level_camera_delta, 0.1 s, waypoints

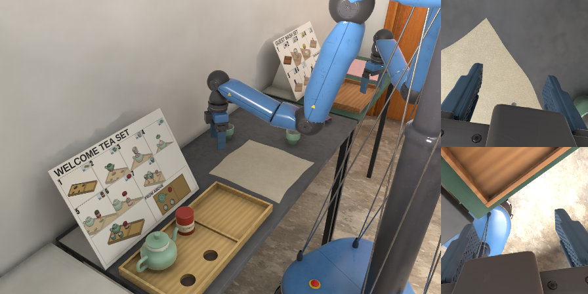R 670 742 1666, 0 100 4, 86 -2 51, 94. L -6 764 1251, -1 100 -2, -27 1 96, 74. Base. Camera 863, 0 54 84, 100 -1 0

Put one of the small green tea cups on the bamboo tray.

R500500500 L504499527501498500500 B500500500
